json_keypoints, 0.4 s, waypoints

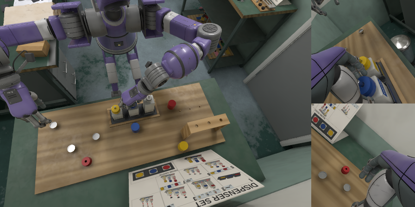R 487 -317 239, 0 0 -100, 99 17 0, 51, tips 14 14 124, 24 79 125, 7 80 125, -10 40 66. L 466 0 134, -1 2 -100, -9 100 2, 46, tips 15 -16 125, 24 -78 126, 6 -78 126, -10 -40 66. Base. Camera 767 -14 766, -39 17 -90, 26 96 7
{"right": {"points": [486.6, -317.1, 359.3, 451.8, -322.8, 239.3, 521.5, -310.8, 239.4], "thumb": [14.4, 13.9, 124.2], "index": [24.2, 79.4, 125.4], "middle": [6.8, 79.6, 125.0], "ring": [-9.8, 40.4, 65.5]}, "left": {"points": [466.6, -2.3, 254.4, 462.7, 32.8, 135.0, 468.8, -33.3, 133.8], "thumb": [14.9, -16.4, 124.5], "index": [23.5, -77.6, 125.8], "middle": [6.2, -78.0, 125.9], "ring": [-9.8, -39.9, 65.7]}, "base": [0.0, 0.0, 0.000]}

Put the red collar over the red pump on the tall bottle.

{"right": {"points": [486.5, -317.4, 359.3, 451.5, -323.1, 239.3, 521.5, -311.1, 239.4], "thumb": [14.0, 13.1, 124.2], "index": [24.2, 79.5, 125.4], "ring": [-9.8, 40.3, 65.2]}, "left": {"points": [465.4, -1.1, 254.4, 441.5, 23.8, 134.8, 487.6, -24.2, 134.1], "thumb": [14.7, -16.5, 124.5], "index": [23.5, -77.8, 125.8], "middle": [6.2, -78.1, 125.9]}, "base": [0.0, 0.1, 0.000]}
